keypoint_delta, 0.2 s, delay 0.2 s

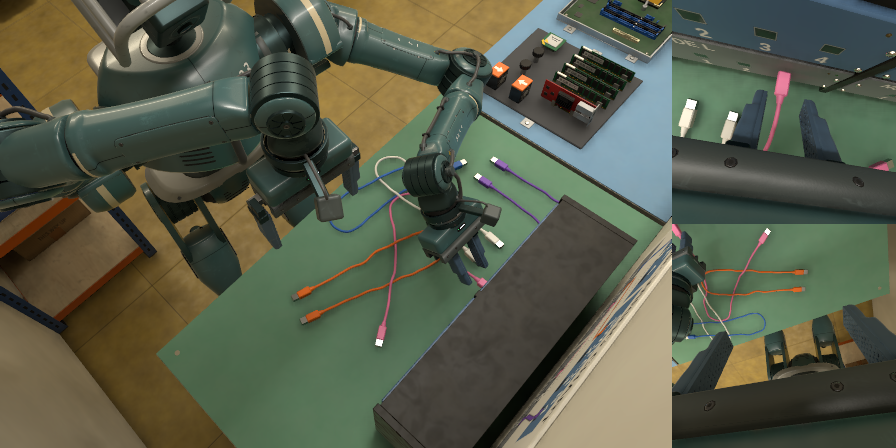R -80 577 343, 0 100 0, -79 0 -61, 110. L 162 865 383, 39 83 -40, -71 0 -70, 34. Base. Camera 1807, -8 87 49, 100 9 0

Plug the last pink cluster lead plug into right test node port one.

L467486512464500489480500467 B500500500
